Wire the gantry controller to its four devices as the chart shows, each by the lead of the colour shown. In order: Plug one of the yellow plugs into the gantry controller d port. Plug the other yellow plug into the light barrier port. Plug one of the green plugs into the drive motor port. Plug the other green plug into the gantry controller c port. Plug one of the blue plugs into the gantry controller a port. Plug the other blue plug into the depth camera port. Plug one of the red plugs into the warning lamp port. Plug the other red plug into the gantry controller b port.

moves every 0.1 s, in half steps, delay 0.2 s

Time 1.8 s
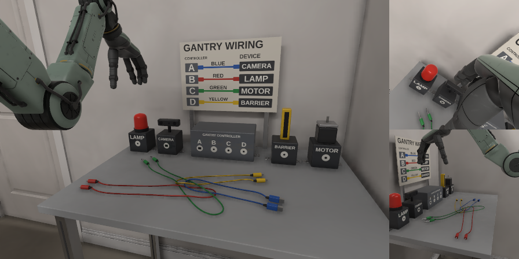C516 R434516458500600500531500595115t519487648i527625649m505626650r484626645e420519368

hold
B504500500
B513500500
B526500500
B537500500
B546500500
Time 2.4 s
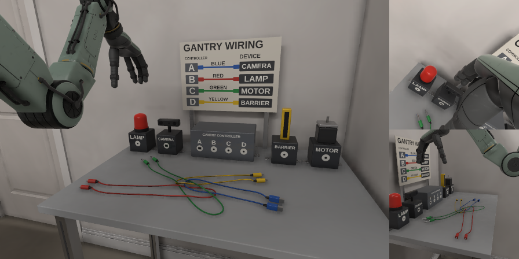C516 R435515461500600500531499595115t519487648i527625649m505626650r484626645e421519371

B551500500
B553500500
B552500500
B547500500
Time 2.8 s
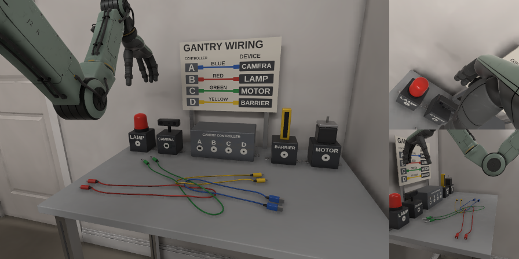C516 R442516482500600500531500595115t519487648i527625649m505626650r484626645e427519389

B539500500
B529500500
B517500500
hold
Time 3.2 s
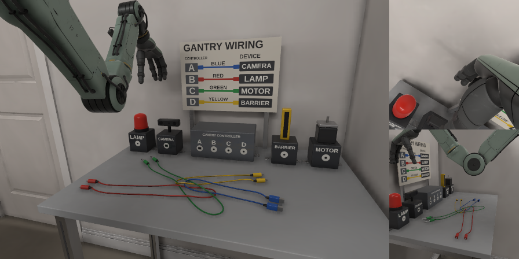C516 R448516501500600500531500595115t519487648i527625649m505626650r484626645e434519408

hold
hold
hold
hold
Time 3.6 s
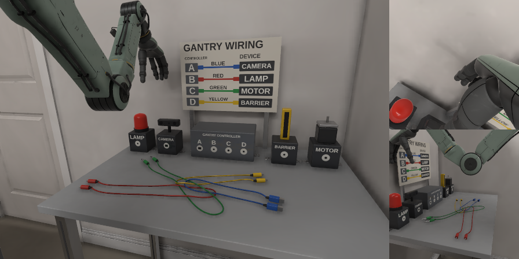C516 R449515502500600500531500595115t519487648i527625649m505626650r484626645e435519412

hold
hold
hold
Rm500499500
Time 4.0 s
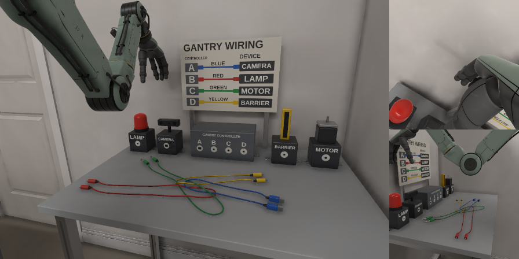C516 R449516503500600500531500595115t519487648i527625649m505626650r484626645e435519412

Ri498500500m500486501r500492501
Ri495500500m501449485r500462497
Ri493500499m502433456r502429468
Rm502449447r502437444
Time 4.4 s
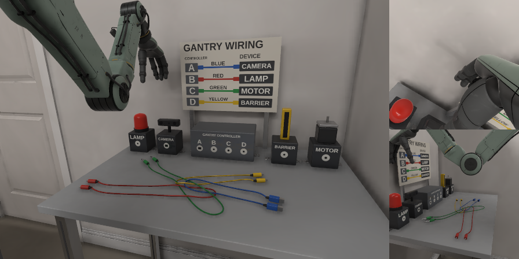C516 R449516502500600500531500595114t519487648i526625649m505615650r484620646e435519412

Rm502480462r504468442
Rm501495485r501493467
Rm500499493
Rm500500495r500500497
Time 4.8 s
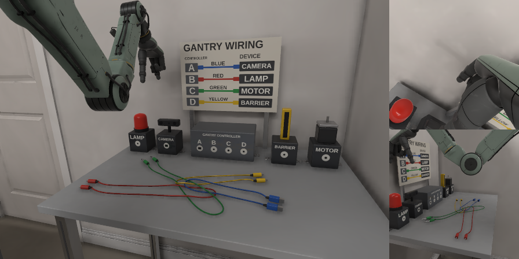C516 R449515502500600500531500595083t520487647i520625648m508553596r486549586e435519412

R504500496500502500500t500502501i500492502
R519502485500512502500t500505501i500488502
R535506473502524504500t500508501i500486501
R545510466504532506500t500510501i500489500
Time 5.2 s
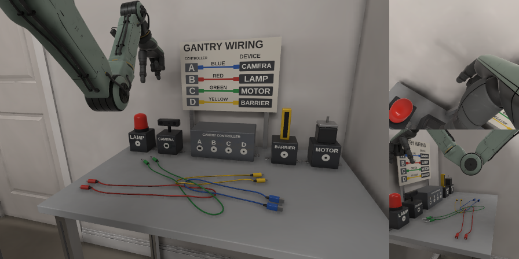C516 R450516502500600500533500594080t520488648i520620649m508553590r486549580e435519412

R549516462504534506500t500510501i500490500
R552520460502536506500t500506500i500490496
R549522462504538506500t500504498i500489490
R547526464504538504500t500503498i501490485
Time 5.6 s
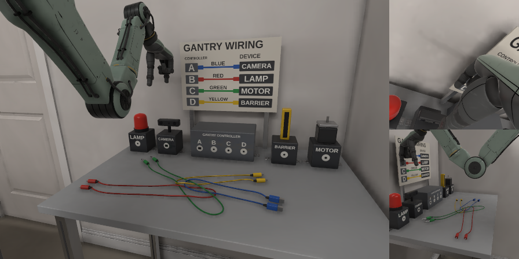C516 R460518494495600503555500584059t520501651i520604650m508553590r486549580e437523407

R547530462504536504500t500506499i502491485
R547530462504536504500t500508500i502492491
R547530462504536502500t500509495i502491496
R545532464504536502500t501511488i501494499
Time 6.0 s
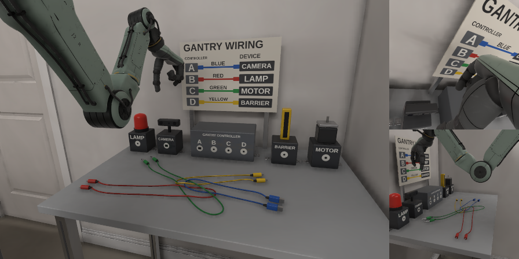C516 R470524486493599509576500565046t520506648i522589632m508553590r486549580e439528400

R545534466506536502500t502512482i501495500
R545536464506538502500t501511485i500496500
R543536464506538502500t501510492
R543534464506536502500t501509497
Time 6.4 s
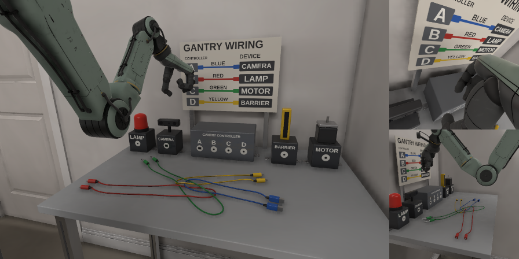C516 R480532478493599515591500541027t522521634i523581630m508553590r486549580e439532392

R543536464506536500500t501507499
R543538466506536500500t500503500
R541538466506536500500t500502500
R541538466506538498500t500498500i500498500m500500499r500500499
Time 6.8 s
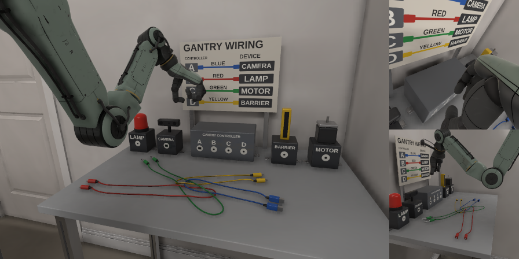C516 R490540470497598522599500514015t523532628i523579630m508553590r486549580e439535385

R541538466506538498500t500502498i501495498m500500497r500500497
R539538467506536498500t500499500i500499500m500500499r500499500
R539540467506536498500t500501500i500502500m500500501r500500501
R541540466506538498500
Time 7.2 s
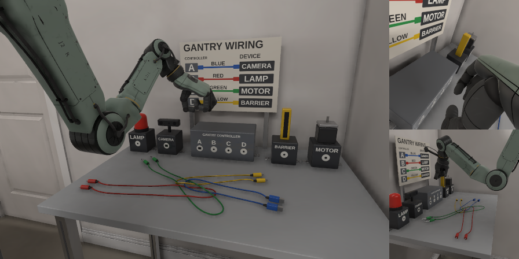C516 R500548463504596527599500485013t522533628i524576629m508553588r486549578e439537380

R541540466506538496500
R539540467506536496500
R537540467506536496500
R539540469504536496500
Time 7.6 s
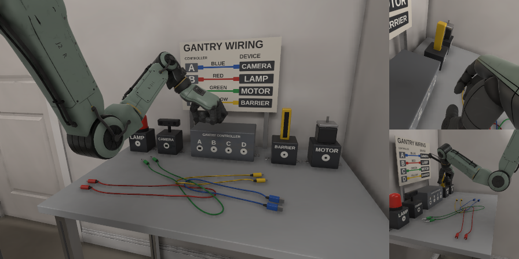C516 R509557455513595529591500458014t522533628i523579630m508552589r486549580e439538377

R539540469504536494500
R539540469504538494500
R537540467504538494500
R537540469504536494500
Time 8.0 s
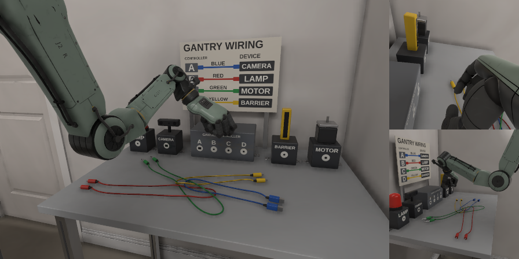C516 R518566448524593528576500435014t522533628i523579630m508553589r486549580e440539376

R539542469504536494500
R539542471504538494500
R537542471502538494500
R537542471502536494500
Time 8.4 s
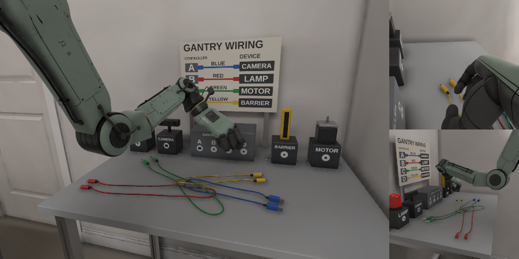C516 R527575441535591523554500416014t522533628i523579630m508553589r486549580e443537378

R537540471502536494500
R535538473502534494500
R533536477502530494500
R529530479500526496500
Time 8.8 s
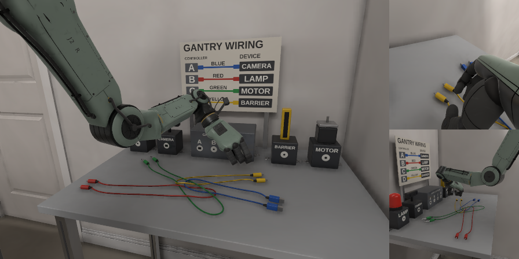C516 R536584434545588513529500404014t522533628i523579630m508553589r486549580e449534383

R521522483500522496500
R510512490
hold
hold
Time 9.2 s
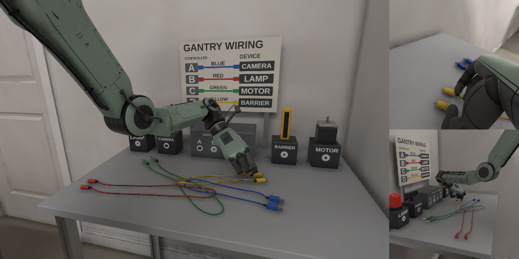C516 R542590430550586505510500401014t522533628i523579630m508553589r486549580e456530388

hold
R502502502
R514514507
R524524511
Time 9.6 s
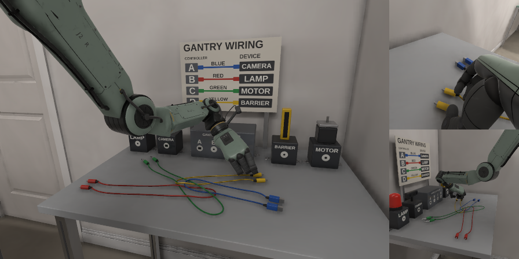C516 R542590430550586505511500401014t522533628i523579630m508553589r486549580e456529389

R518524509
R508518506
R502512506
R500506508
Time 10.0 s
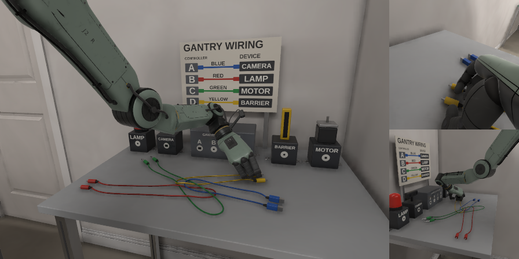C516 R546595431550587505511500401014t522533628i523579630m508553589r486549580e460526392

R498508510
R498512510
R500514510i499500501
R500516510
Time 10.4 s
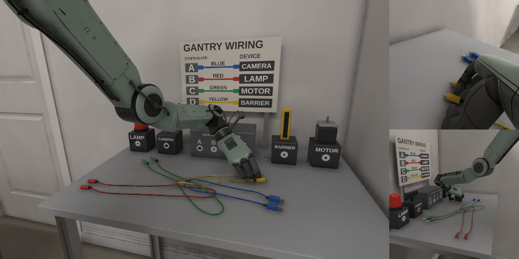C516 R546596433550586505511499401014t522533628i524579630m508553589r486549580e461524395

R498518506
R498516500502502502500t500501500i499500501
R500512496t500504500i500498501
Ri501495500
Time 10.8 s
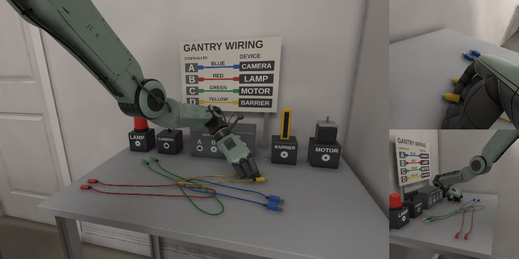C516 R545598435550586504511499401013t522533628i523578630m508553589r486549580e463521398

Rt500504501
R500504498t499503501i500495500
Ri500495500
Rt499502500i500495500
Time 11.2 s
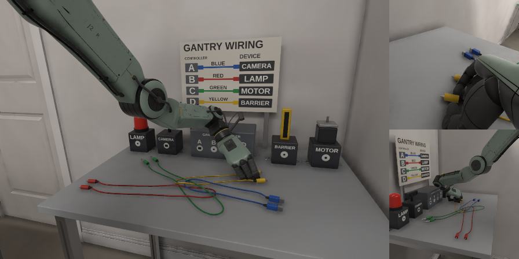C516 R546598435550587505510500400007t523537628i524574631m508553589r486549580e463521398

Rt499503500i501495500
Ri501495500
Rt499501499i500498499
Rt500505498i501494497m500500497r500500497
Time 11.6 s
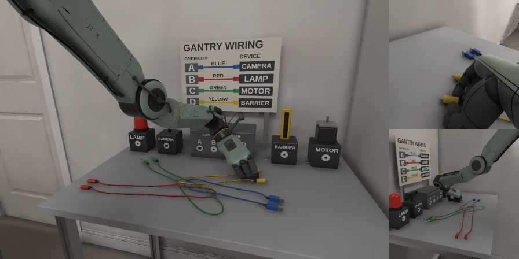C516 R546598435550587505510500400002t523539629i525568631m508552589r486549580e463521398

Rt500510496i501491495m500500496r500500496
R500502498i502490495
R500496498t500510496m500500496r500500497
R500490498t500510496m500500496r500500497
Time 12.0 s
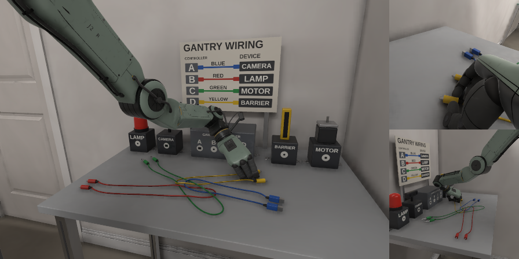C516 R546598435550587505510500400001t523540628i525566630m508553586r486549577e463521398

R500480500t500509497i501493497m500500496r500500497
R500474500t500506498i500496498m500500496r500501497
R500470500t500504498m500500496r500501497
R500468498m500500496r500501497
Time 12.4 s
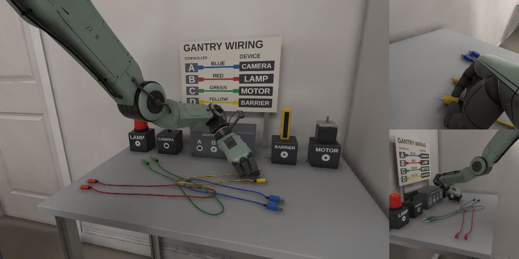C516 R546595435550587505510500400000t522540629i525567631m508553582r486549573e462522397

R500480500m500501497r500501497
Rm500501498r500501497
Rr500501498
hold
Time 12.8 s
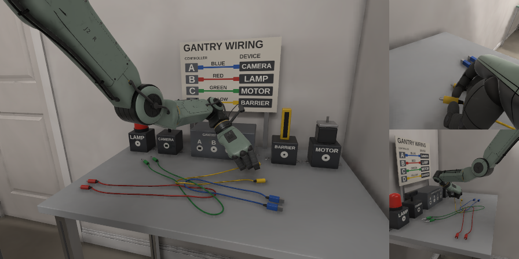C516 R546590435550587505510500400002t522539629i525567631m508553577r486550569e461524395

R500498500500498500500t501505498
R498492504500486500500
R494486510500474500500
R487486514502466498500
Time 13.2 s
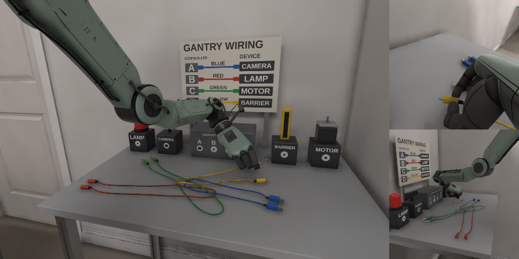C516 R546590435549587506512500401002t522540629i525567631m508554576r486551568e461524395

R487488516502464498500
R487492516500464498500t500506498
R487494518500464498500t501505498m500500499r500501499
R487498520500464498500t501506498
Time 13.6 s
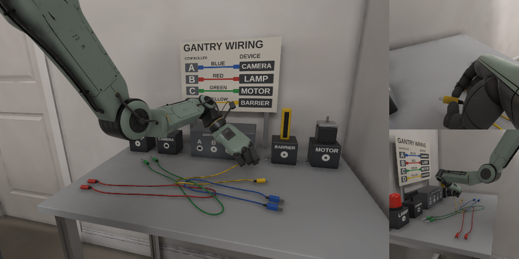C516 R543587439547586519536500407002t522540629i525567631m508554576r486551568e454531386

R487500522502464498500t501505498
R489502522502464498500t500505498
R493502520502464498500t500506498
R495504522502464498500t500507497i501494497
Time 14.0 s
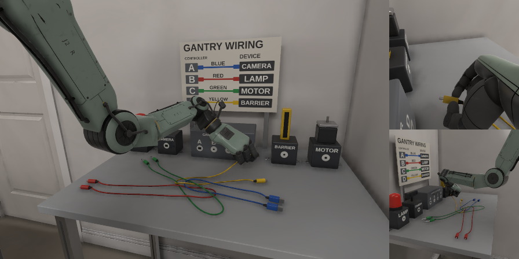C516 R540587444541586531561500420002t523540629i525567631m508554575r486552567e447536379

R497506522502464498500t501508497i502493497
R499508522502466498500t501506497i501494497
R503506522502468498500t501507497i501493496
R505508520502468500500t501508496i501492495
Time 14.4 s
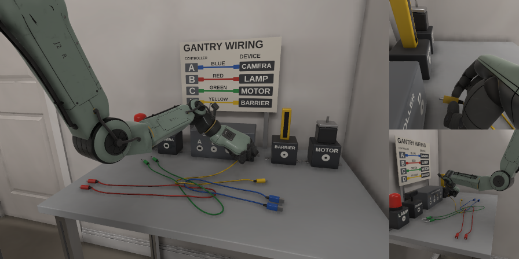C516 R539588449531586541580500440001t522540629i525567631m508554575r486552567e444539372

R505508516502470500500t501509496i502491495
R506504508502482500500t501510495
hold
Rt501508496i501493496
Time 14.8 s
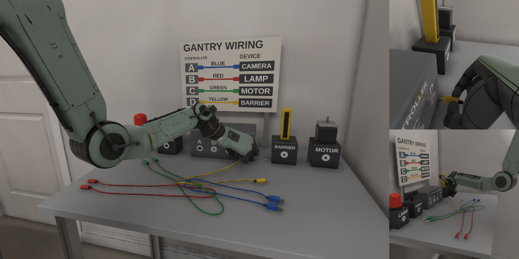C516 R539589454522585548591500459001t523540629i525566630m508554575r486552567e444540369

Rt500505498i500495498
Rt500504498i500496498
R500500500i501496498
R500500504498500500500t501508496i502493496m500500501r500499501
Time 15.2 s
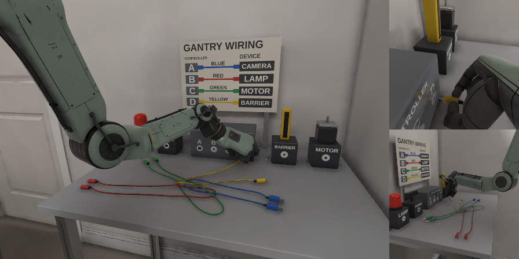C516 R540589454521585548592500460001t523540629i525567631m508554575r486552567e444540368

R500500508494498502500t501510495i502491495
R502500510494496504500
R502502510t501511496
R502502508
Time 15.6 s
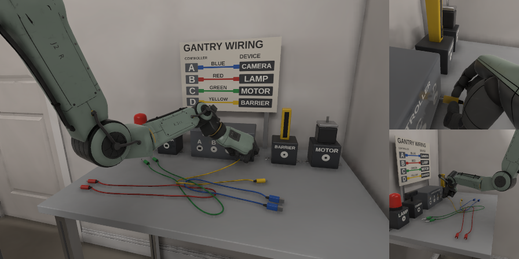C516 R540589455520586547592500461001t523540628i525566630m508554576r486551568e444540370

R502498506
R502498506
R502498506
R502498506t502511494i502489494m500500499
